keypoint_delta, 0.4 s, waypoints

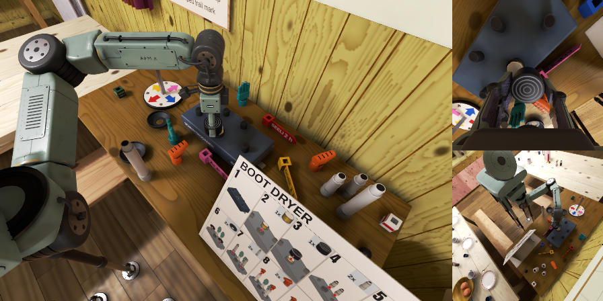R -34 504 447, 0 100 2, -2 2 -100, 56. Base. Camera 647, 1 82 57, 100 -2 0

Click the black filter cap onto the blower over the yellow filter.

R499499499501501491501501511 B526500503
